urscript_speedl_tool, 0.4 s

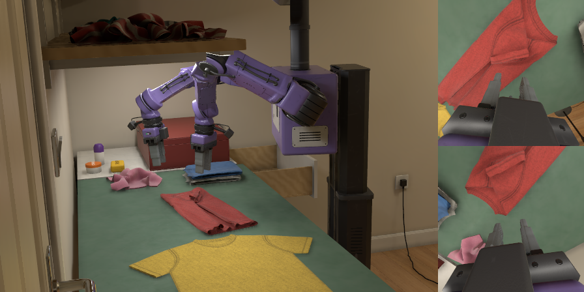R -227 475 1888, 10 99 -2, -27 1 -96, 36. L -73 495 1842, -8 100 3, 47 2 88, 38. Base. Camera 1398, -1 22 97, 100 4 0

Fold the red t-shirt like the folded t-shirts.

speedl(in_tool([-0.001, -0.007, 0.038, 0.07, 0.04, -0.54]), a=5) # right
rq_move(157) # right
speedl(in_tool([0.034, 0.069, 0.026, 0.05, 0.04, -0.70]), a=5) # left
rq_move(159) # left
set_base([0.000, 0.000, 0.000])
